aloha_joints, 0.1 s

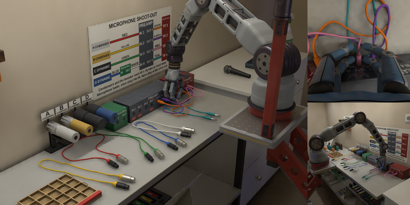R joints 20 60 86 7 39 -116, 776 -188 51, -5 10 -99, 0 99 10, 19, tips 18 -18 147, 18 17 146, -18 18 147, -18 -18 146. Torso joints 549. Base. Camera -308 1359 866, 56 -72 -41, -79 -62 0
[0.345, 1.043, 1.501, 0.129, 0.680, -2.021, 0.15, 0.018, -0.018, 0.147, 0.018, 0.017, 0.146, -0.018, 0.018, 0.147, -0.018, -0.018, 0.146, 0.549, 0.000, 0.000, 0.000]

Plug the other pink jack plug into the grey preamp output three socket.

[0.345, 1.043, 1.499, 0.128, 0.681, -2.020, 0.20, 0.018, -0.021, 0.147, 0.018, 0.021, 0.147, -0.018, 0.020, 0.147, -0.018, -0.020, 0.147, 0.549, 0.000, 0.000, 0.000]
